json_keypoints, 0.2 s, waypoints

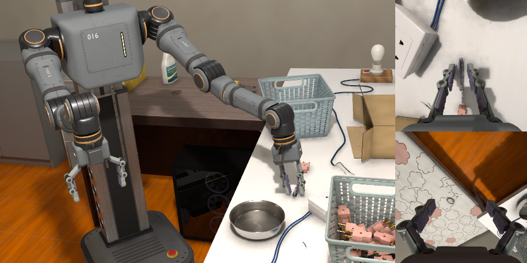R 641 -217 191, 0 0 -100, 0 100 0, 106. L 690 341 24, 21 6 -98, -74 -65 -20, 28. Camera 1676 -406 806, -82 38 -42, 45 89 -9
{"right": {"points": [640.9, -216.5, 311.0, 640.8, -279.5, 191.1, 640.7, -153.6, 191.0]}, "left": {"points": [665.1, 334.0, 140.8, 672.6, 325.9, 19.0, 707.9, 356.9, 28.5]}}

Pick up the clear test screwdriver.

{"right": {"points": [641.3, -216.7, 310.7, 641.2, -279.7, 190.8, 641.2, -153.7, 190.7]}, "left": {"points": [664.9, 333.2, 138.1, 676.4, 328.3, 17.2, 705.1, 353.3, 25.2]}}
